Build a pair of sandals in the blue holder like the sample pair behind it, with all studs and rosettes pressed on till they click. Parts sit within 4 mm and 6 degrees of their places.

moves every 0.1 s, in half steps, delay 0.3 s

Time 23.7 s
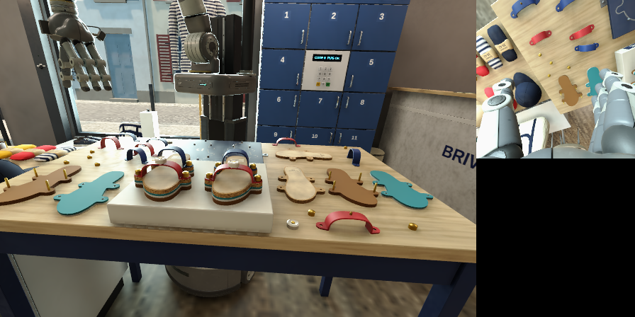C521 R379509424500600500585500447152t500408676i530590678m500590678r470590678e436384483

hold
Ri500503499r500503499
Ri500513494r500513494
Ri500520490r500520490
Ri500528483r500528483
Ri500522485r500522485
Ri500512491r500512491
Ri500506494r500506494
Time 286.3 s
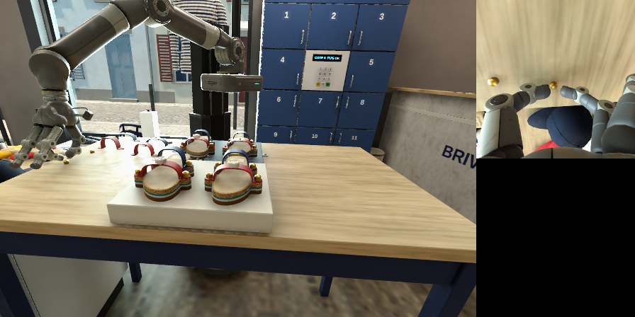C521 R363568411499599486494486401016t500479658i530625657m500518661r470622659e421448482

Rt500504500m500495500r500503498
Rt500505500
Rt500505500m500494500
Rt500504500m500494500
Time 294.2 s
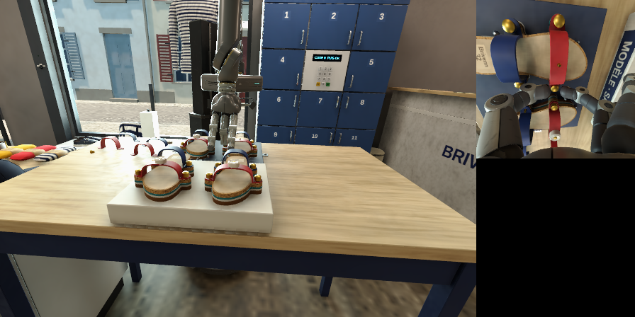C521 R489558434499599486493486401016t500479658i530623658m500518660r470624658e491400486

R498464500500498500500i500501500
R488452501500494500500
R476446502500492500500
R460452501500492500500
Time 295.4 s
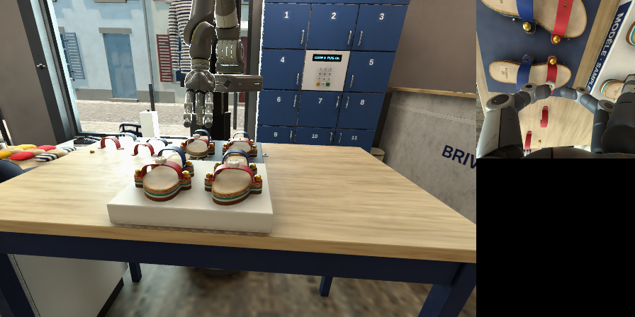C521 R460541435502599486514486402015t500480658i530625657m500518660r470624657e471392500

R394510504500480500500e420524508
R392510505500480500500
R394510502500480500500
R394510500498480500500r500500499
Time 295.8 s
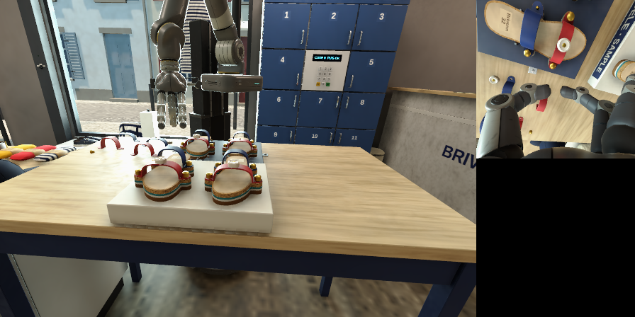C521 R439543435504599487527486405015t500480658i530625657m500518660r470624657e453396501

R394510502498480500500
R394510504500482500500r500501499
R394510502500482500500r500503497
R394512502500482502500r500503497e454542496
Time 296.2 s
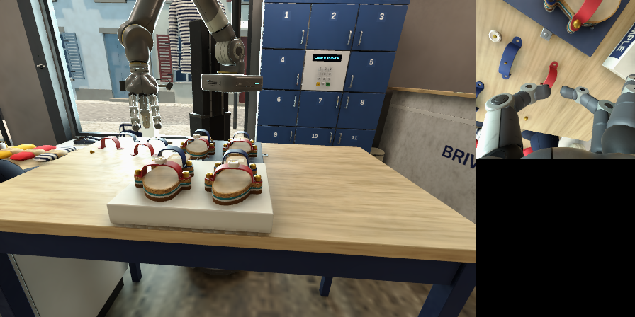C521 R415546436506599487542486410015t500480658i530625657m500518660r470623659e438404503

R394514502498482502500r500505496e465544485
R396518502498482502500r500503497e463550483
R400524502500484502500e463556483
R416532503500488500500r500504496e466558481
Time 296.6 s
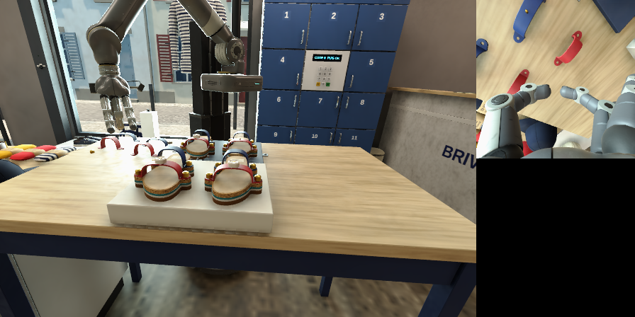C521 R391548437508599489555486417015t500480658i530625657m500518660r470620661e427414502

R438538501500490500500
R464538501500492502500r500505496
R486536501r500505496
R498520500
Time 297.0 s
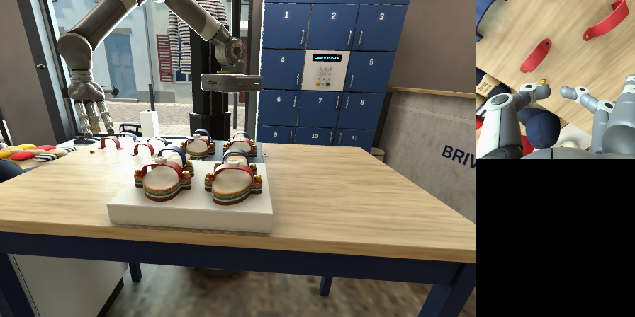C521 R371554437510599490564486424015t500480658i530625657m500518660r470620661e419427499

R502506498498500502500r500501499
Rr500501499
hold
R500498500
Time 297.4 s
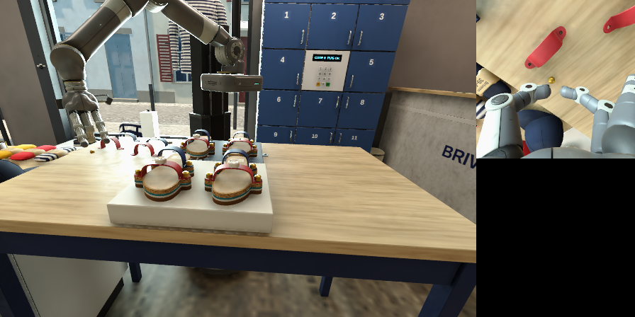C521 R367560437510599490566486426015t500480658i530625657m500518660r470624658e417431498

hold
hold
hold
hold
hold
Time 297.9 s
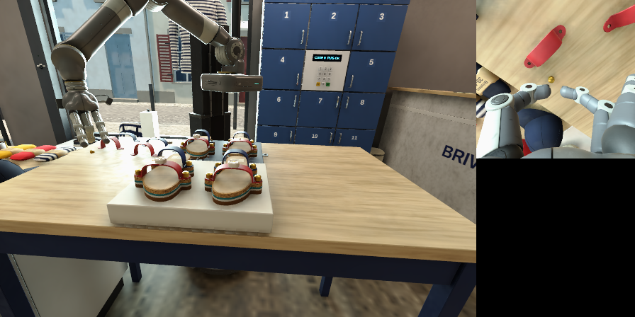C521 R367560437509599489566486426015t500480658i530625657m500518660r470624658e417430498

R500514502
R498530504
R498536504
R498532502
R500522502
R500512500
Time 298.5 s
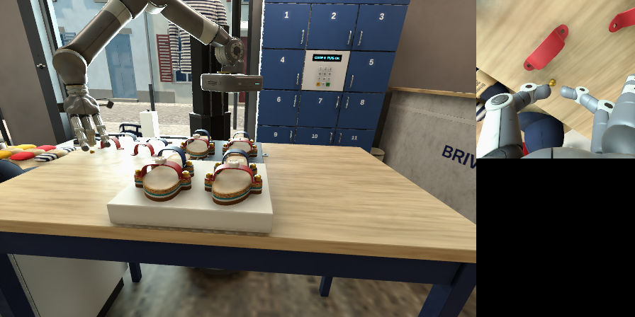C521 R367566438509599490566486426015t500480658i530625657m500518660r470624658e415434497

R500506500
hold
hold
Rt500504500m500496500r500501499
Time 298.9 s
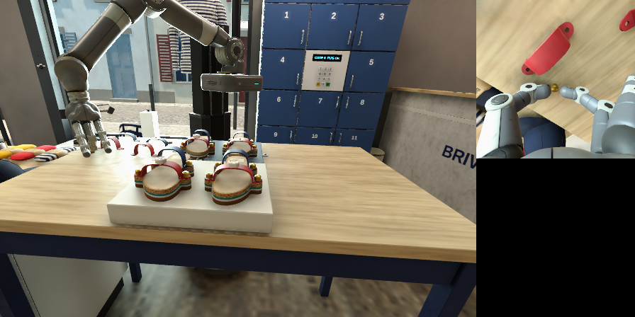C521 R367569438509599489566486426015t500480658i530625657m500518660r470624658e415436497

Rt500505500m500495500
Rt500505500m500495500
Rt500504500m500495500
Rt500499500m500499500
Rt500501498i500499501m500496497r500501499
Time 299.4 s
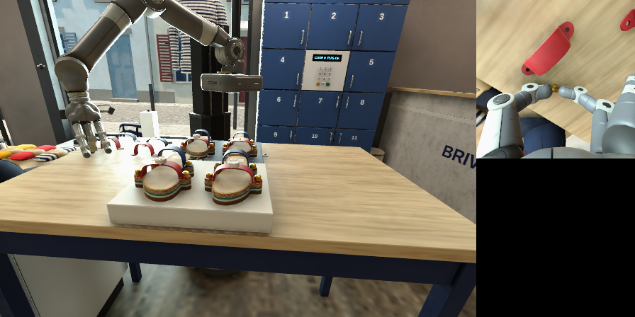C521 R367569438509599489566486426007t500483658i530625657m500514660r470623659e415436497

Rt500503497i500495504m500492495r500497502
Rt500505496i500492507m500490494r500493506
Ri500493506m500491495r500492507
Rt500506497i500492506m500490495r500494505
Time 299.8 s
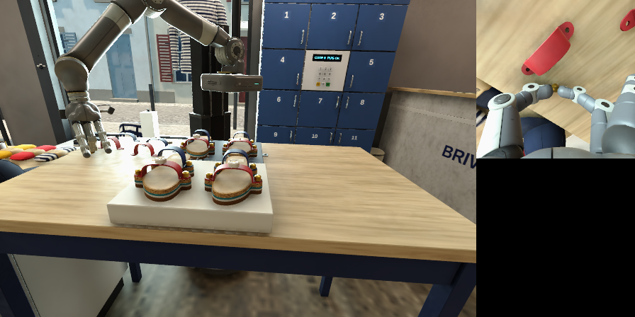C521 R367569438509599489566486426007t500483658i530623658m500513660r470621660e415436497

Ri500492506r500495504
Ri500492506r500496503
Ri500492505r500496502
R500498500
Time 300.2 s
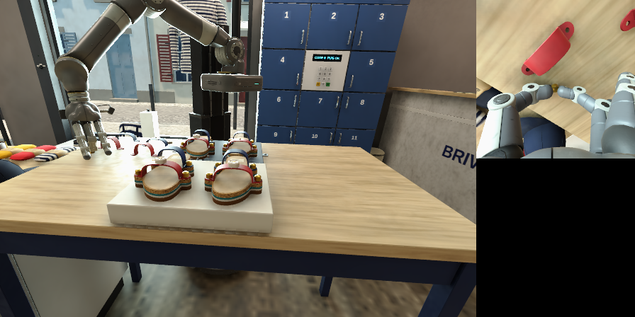C521 R367569438509599489566486426007t500483658i530613666m500513660r470612668e415436497

R500490500i500497502r500499501
R502480500i500496502r500494503
R506464502500504500500
R514450503500508500500i500497501r500496502
